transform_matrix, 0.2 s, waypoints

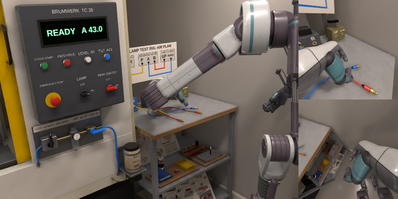R 351 67 89, -16 74 -66, 78 -31 -54, 15, tips 24 33 133, 26 83 135, 8 55 93. L 589 516 40, 13 -60 -79, -97 -23 1, 16, tips 24 -32 133, 26 -84 135, 9 -55 93. Base. Camera -1240 341 645, 93 22 -29, 21 -98 -5
right matrix: 0.605 0.780 -0.157 0.351 0.597 -0.314 0.739 0.067 0.527 -0.541 -0.656 0.089; gripper: 0.015; thumb: 0.024 0.033 0.133; index: 0.026 0.083 0.135; middle: 0.008 0.055 0.093
left matrix: 0.192 -0.973 0.132 0.589 -0.768 -0.233 -0.597 0.516 0.612 0.013 -0.791 0.040; gripper: 0.016; thumb: 0.024 -0.032 0.133; index: 0.026 -0.084 0.135; middle: 0.009 -0.055 0.093
base: 0.000 0.000 0.000

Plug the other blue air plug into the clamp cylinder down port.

right matrix: 0.605 0.780 -0.158 0.351 0.597 -0.314 0.739 0.067 0.527 -0.541 -0.655 0.089; gripper: 0.016; index: 0.026 0.083 0.136
left matrix: 0.205 -0.968 0.143 0.592 -0.764 -0.249 -0.595 0.507 0.612 0.013 -0.791 0.035; thumb: 0.025 -0.032 0.133
